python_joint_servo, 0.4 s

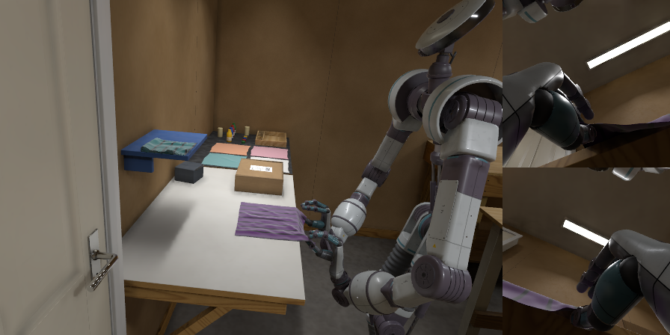R joints 12 34 -61 80 -137 -104 147, 417 -169 852, 91 13 40, -39 -6 92, 27, tips 21 16 154, 30 62 155, 6 63 155. L joints 19 30 -75 78 -134 -107 136, 409 86 847, 91 -13 40, 39 -6 -92, 8, tips 22 -42 153, 30 -73 154, 6 -68 155. Torso joints 556. Base. Camera 600 1290 1509, 5 -95 -32, -99 -7 7
right.servo_j([0.204, 0.602, -1.063, 1.393, -2.393, -1.821, 2.561])
right.gripper.move(0.027)
right.move_thumb(0.021, 0.016, 0.154)
right.move_index(0.030, 0.062, 0.155)
right.move_middle(0.006, 0.063, 0.155)
left.servo_j([0.337, 0.525, -1.307, 1.367, -2.332, -1.872, 2.381])
left.gripper.move(0.008)
left.move_thumb(0.022, -0.042, 0.153)
left.move_index(0.030, -0.073, 0.154)
left.move_middle(0.006, -0.068, 0.155)
torso.move(0.556)
base.move(0.000, 0.000, 0.000)

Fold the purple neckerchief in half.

right.gripper.move(0.009)
right.move_thumb(0.021, 0.032, 0.153)
right.move_index(0.030, 0.061, 0.155)
right.move_middle(0.006, 0.061, 0.154)
left.gripper.move(0.000)
left.move_thumb(0.022, -0.050, 0.153)
left.move_index(0.030, -0.066, 0.154)
left.move_middle(0.006, -0.060, 0.155)
